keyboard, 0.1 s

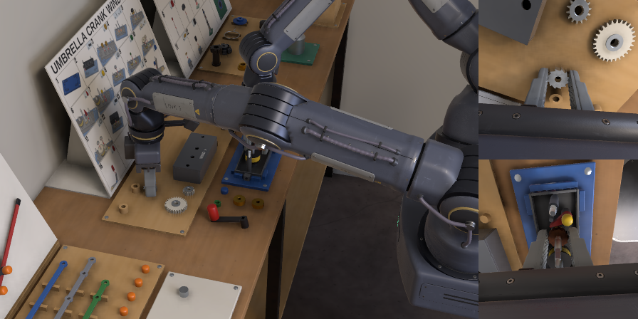R 51 976 1375, 0 100 1, 97 0 -25, 26. L -165 997 1263, 0 100 0, 9 0 -100, 26. Base. Camera 1010, 1 59 81, 100 -1 0

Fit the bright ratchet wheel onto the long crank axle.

R> r9 x10 L> r10 x9
